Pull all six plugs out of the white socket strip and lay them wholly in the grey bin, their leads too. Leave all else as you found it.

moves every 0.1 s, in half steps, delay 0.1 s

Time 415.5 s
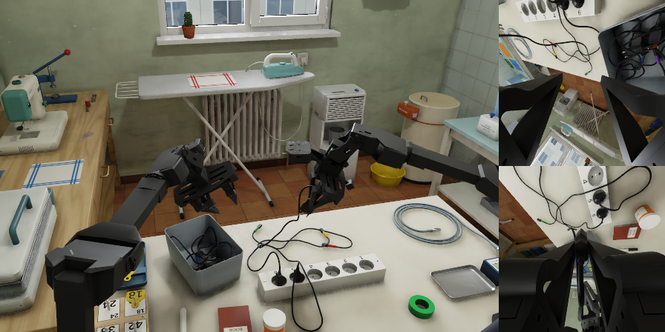C529 R534632443454588514507519402013 L490640447549577541413548515053

R472276502582438564500 L565430468596562489506
R478268501573458568500 L570438466600552483500
R487266501567470570500 L574444464600544478505
R493268499563478570500 L568450467593534477500
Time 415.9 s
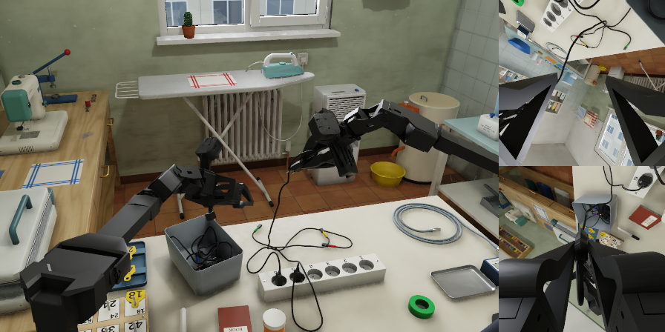C529 R529604444425561526522561424013 L501635443570548553430527567064

R496268495563484570500 L559454471583526475500
R500292491554488561500 L544456476564516477500
R507324486543492551500 L531456481548510480500
R513370485529496535500 L518464487528506485500
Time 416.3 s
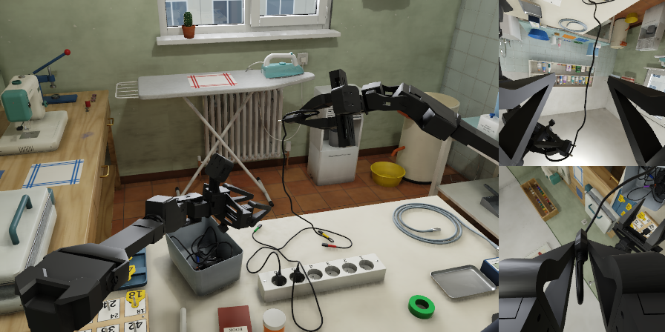C529 R525579445409527532507584447013 L509631439580519557442500582064

hold
hold
hold
hold
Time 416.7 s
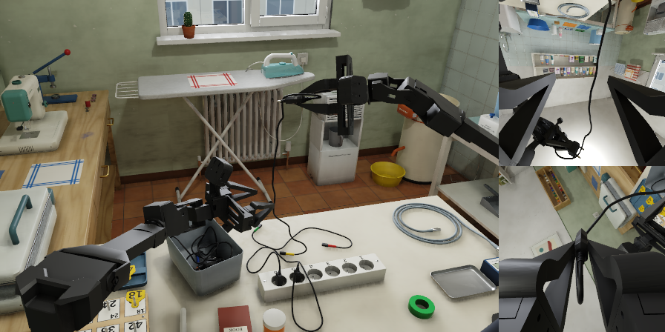C529 R525573445408520533502587451013 L510629439581514557443498582064

hold
hold
hold
hold
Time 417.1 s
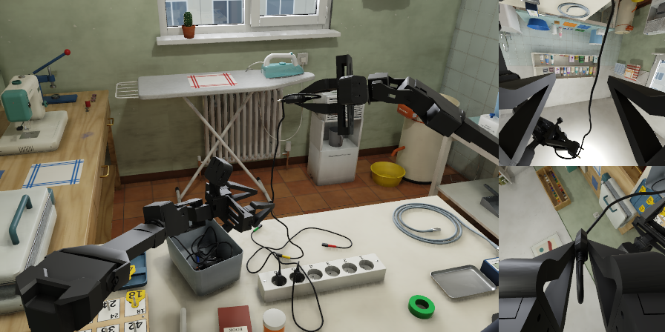C529 R525573445408520533502587451013 L510629439581514557443498582064

R517454490
hold
hold
hold
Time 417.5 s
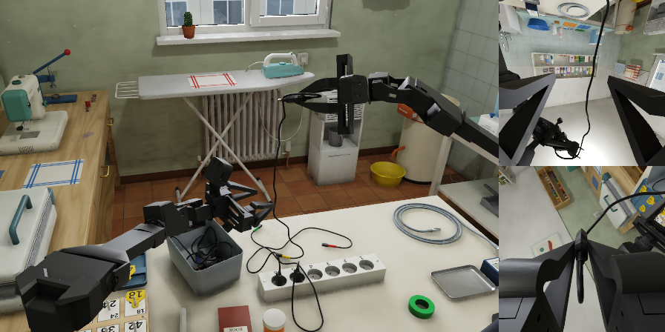C529 R525572445408520533501587451013 L510629439581514557443498582064

hold
hold
hold
hold
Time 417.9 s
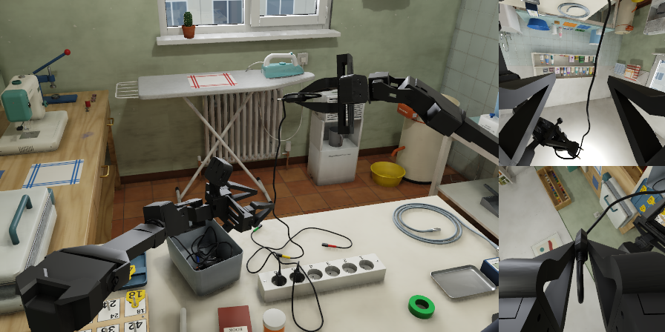C529 R525572445408520533501587451013 L510630439581514557443498582064

hold
L507502516
L516518539503502497493
L535528567
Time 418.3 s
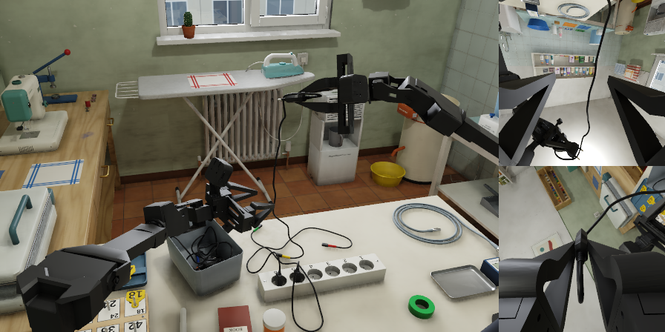C529 R525572445408520533501587451013 L510632440581514556443499582062

L553524583503502497488
L564512577
L565502560505500498460
L548490537505500498460
